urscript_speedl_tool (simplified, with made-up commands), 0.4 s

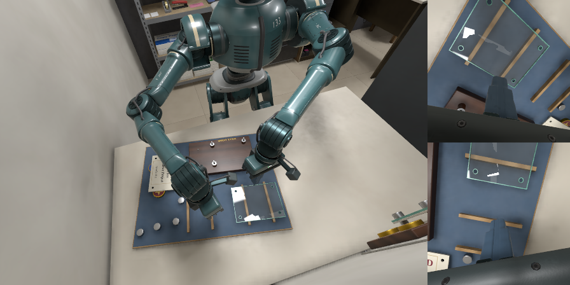R -48 583 192, 18 98 7, 48 -3 -88, 0. L 88 582 266, -15 98 -11, -86 -19 -48, 0. Base. Camera 685, -7 81 59, 100 8 0

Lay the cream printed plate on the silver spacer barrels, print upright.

right: speedl(in_tool([0.000, 0.000, 0.000, 0.00, 0.00, 0.00]), a=5)
right: rq_move(255)
left: speedl(in_tool([0.000, 0.000, 0.000, 0.00, 0.00, 0.00]), a=5)
left: rq_move(255)
set_base([-0.028, -0.019, -0.219])
